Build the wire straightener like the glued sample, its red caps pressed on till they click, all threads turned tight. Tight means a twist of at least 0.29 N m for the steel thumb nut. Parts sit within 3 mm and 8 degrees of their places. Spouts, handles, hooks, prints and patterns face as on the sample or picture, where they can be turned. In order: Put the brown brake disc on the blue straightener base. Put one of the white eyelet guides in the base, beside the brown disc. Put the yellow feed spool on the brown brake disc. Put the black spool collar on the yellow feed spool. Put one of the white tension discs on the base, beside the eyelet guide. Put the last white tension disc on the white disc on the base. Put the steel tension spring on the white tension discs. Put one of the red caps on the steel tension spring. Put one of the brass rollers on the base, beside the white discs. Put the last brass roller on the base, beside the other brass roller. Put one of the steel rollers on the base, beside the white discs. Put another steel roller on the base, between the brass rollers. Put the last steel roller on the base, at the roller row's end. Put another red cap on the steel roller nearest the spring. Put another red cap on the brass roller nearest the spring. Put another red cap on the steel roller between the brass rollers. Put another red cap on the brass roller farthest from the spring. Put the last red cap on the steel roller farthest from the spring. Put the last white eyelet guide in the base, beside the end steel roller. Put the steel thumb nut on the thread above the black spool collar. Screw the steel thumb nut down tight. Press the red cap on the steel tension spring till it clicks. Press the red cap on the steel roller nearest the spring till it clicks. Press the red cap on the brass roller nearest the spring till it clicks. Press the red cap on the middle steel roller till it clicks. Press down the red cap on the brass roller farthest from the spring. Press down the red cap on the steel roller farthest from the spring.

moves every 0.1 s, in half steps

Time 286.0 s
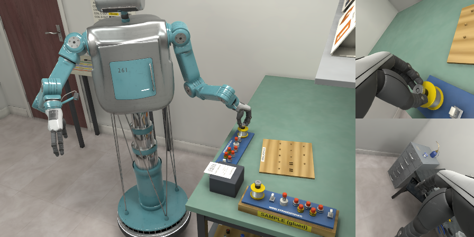C529 R379670525500600500511500401096t515488623i521606624m504606625e340660599 L568714613500600500416500446019t516471625i524438626m506437626e513681662

L500500500500602500500t500491497i499502499m500504498e527464620
L498500502500612500500t500484496i499503499m500507498
L497500504500608500500t500480494i498505497m499509497
L500500502498568502500t499482495e538446577
L502500502498526502500t497483495i499507498
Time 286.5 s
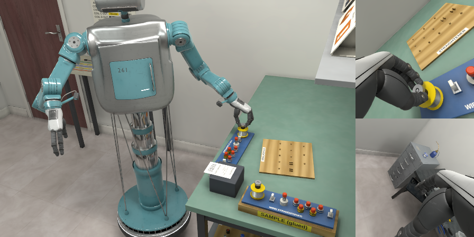C529 R379670525500600500511500401096t515488623i521606624m504606625e340660599 L568715613500600500404500527015t518468624i523439625m506437625e522669690

Li499507498
hold
L502500502500500500500
L502500502500518500500
L502500502500550500500t496484495
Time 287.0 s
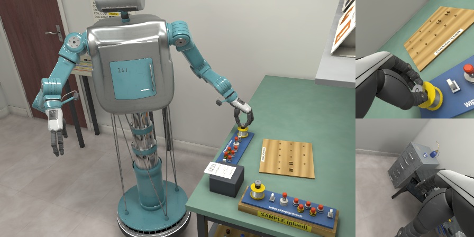C529 R379670525500600500511500401096t515488623i521606624m504606625e340660599 L568715613500600500406500533015t518468625i524440625m506437625e523667692

L504500503500574500500
L504500503500584500500
L504500503500586500500t495484495
L502500502500586500500e591390513
L504500501498566500500e567420499
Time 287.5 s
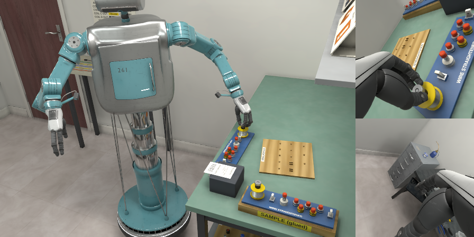C529 R379670525500600500511500401096t515488623i521606624m504606625e340660599 L568715613500600501452499587015t518468625i524440625m505437625e542643702

L504498501498532500500
L504498501500510500500t494484495
hold
hold
Lt495488496i499505498m500507497e491508503
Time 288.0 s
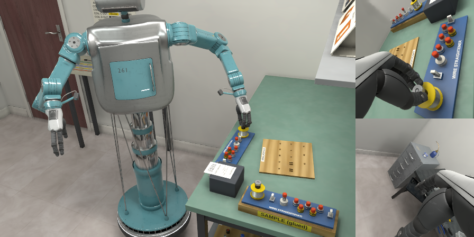C529 R379670525500600500511500401096t515488623i521606624m504606625e340660599 L568715613500600500465500594015t518468625i524440625m505437625e546638701

L502500500500494500500t498496499i500502499m500502499
L502500500500474500500t500501500i500499500m500499500e448558506
L502500500500452500500t500501500i500499500m500499500
L500500500500430500500t500502500i500498500m500498500
L500500500500412500500t500502500i500498500m500498500
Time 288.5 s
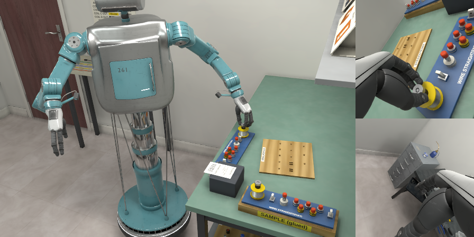C529 R379670525500600500511500401096t515488623i521606624m504606625e340660599 L568715613500600500437500578019t518471625i524437625m505435626e532655701

L500500500500402500500t500505500i500495500m500495500
L498500498500400500500t498504500i499495500m501497500e419594413
L498500498502400498500e451570407
L498500498502400498500i500499500e485548408
L500500498502402498500t499500499e500536405
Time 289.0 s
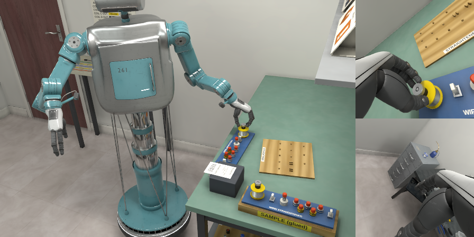C529 R379670525500600500511500401096t515488623i521606624m504606625e340660599 L568714613500600500400500499028t516475625i523432625m506431626e514676680

L502500498502408500500
L500498498500442500500
L500500500500478500500t499500500
hold
L502500500
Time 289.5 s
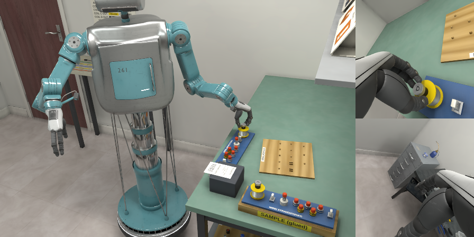C529 R379670525500600500511500401096t515488623i521606624m504606625e340660599 L568714613500600499410499457028t515475624i524432625m506431626e512681666

hold
hold
L502500500
L504500501
hold
